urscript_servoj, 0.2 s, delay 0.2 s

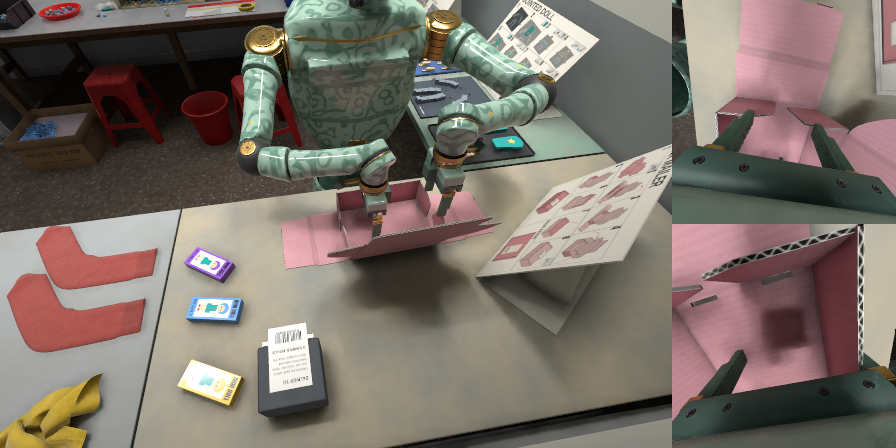R joints 80 15 -78 96 108 -119 27, 480 -21 13, 2 1 -100, -100 0 -2, 109. L joints 93 34 -78 104 122 -120 19, 510 133 97, 5 -1 -100, 100 0 5, 80. Torso joints 230. Base. Camera 989 -172 681, -60 6 -79, 15 99 -3
servoj([1.3959, 0.2656, -1.3592, 1.6739, 1.8869, -2.0856, 0.4763]) # right
rq_move(1) # right
servoj([1.6156, 0.5849, -1.3531, 1.8109, 2.1259, -2.0961, 0.3362]) # left
rq_move(70) # left
set_torso([0.230])
set_base([0.000, 0.000, 0.0000])

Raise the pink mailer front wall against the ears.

servoj([1.3810, 0.2600, -1.3572, 1.6429, 1.8933, -2.0789, 0.4511]) # right
rq_move(0) # right
servoj([1.5865, 0.5693, -1.3592, 1.7712, 2.1171, -2.0886, 0.3039]) # left
rq_move(112) # left
set_torso([0.228])
